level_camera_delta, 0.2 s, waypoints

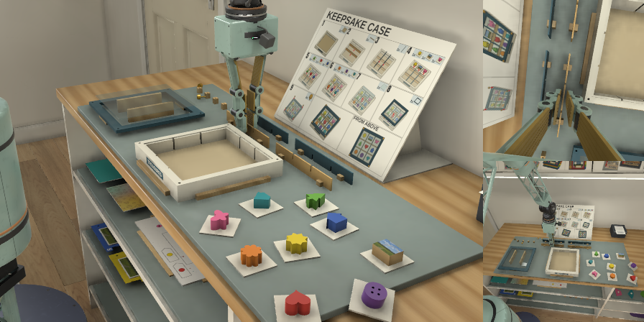R 10 500 1290, 1 100 0, -87 1 -49, 14. Base. Camera 546, 0 43 91, 100 0 0

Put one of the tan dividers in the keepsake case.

R500500500500501500486 B500500500
